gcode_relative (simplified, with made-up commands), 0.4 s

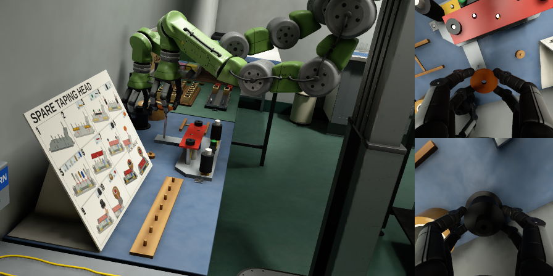R 675 -98 51, 0 0 -100, 50 87 0, 61, tips 18 -39 147, 18 39 147, -18 37 147, -18 -38 147. L 556 34 130, 0 0 -100, 35 94 0, 32, tips 19 23 146, 18 -24 146, -18 -23 146, -18 26 146. Base. Camera 321 1301 525, 6 -93 -35, -99 -12 13

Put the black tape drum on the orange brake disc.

T1 G91 G1 X0.0 Y-0.3 Z-0.1 A0.0 B0.0 C0.0 S43.5
T1 M100 (thumb) 0.0 8.9 -2.1
T1 M100 (index) 0.0 -14.4 -3.2
T1 M100 (middle) 0.0 -15.4 -3.1
T1 M100 (ring) 0.0 16.8 -3.0
T2 G91 G1 X-1.7 Y-17.5 Z-14.8 A-0.2 B0.2 C4.2 S17.2
